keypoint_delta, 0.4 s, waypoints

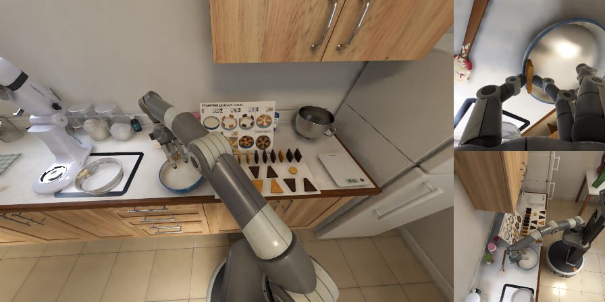R -297 607 553, 4 100 -7, 62 -8 -78, 8, tips 0 -17 175, 30 98 175, 0 15 178, -30 98 175. Base. Head 11 47. Camera 695, 0 73 68, 100 0 0

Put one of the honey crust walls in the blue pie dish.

R499524502505499493495501506t500507497i500500500m500489496r500500500 B500500500 E500500
